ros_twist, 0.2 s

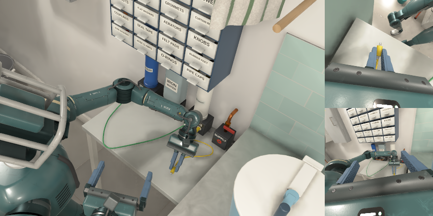R 313 -132 454, 32 94 -7, 95 -32 4, 110. L 502 141 52, -33 -50 -80, -86 51 3, 13. Base. Camera 316 -580 1149, 11 68 -72, 99 -9 7

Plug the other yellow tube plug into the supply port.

right_twist: {linear: {x: 0.000, y: 0.000, z: 0.000}, angular: {x: 0.00, y: 0.00, z: 0.00}}
right_gripper: {position: 0.110}
left_twist: {linear: {x: 0.025, y: 0.015, z: 0.024}, angular: {x: 0.01, y: 0.04, z: 0.75}}
left_gripper: {position: 0.000}
cmd_vel: {linear: {x: 0.000, y: 0.000}, angular: {z: 0.00}}
